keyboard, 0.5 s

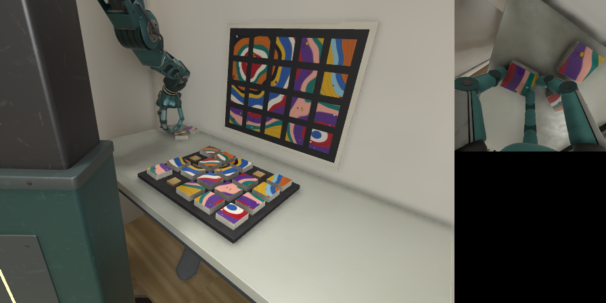R -221 334 960, 0 100 0, 72 0 -70, 43, tips 0 -53 152, 16 9 152, -16 9 152. Base. Camera 1194, 2 41 91, 100 -6 0

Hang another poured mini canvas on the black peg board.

> r12 x15 thumb 0 1 0
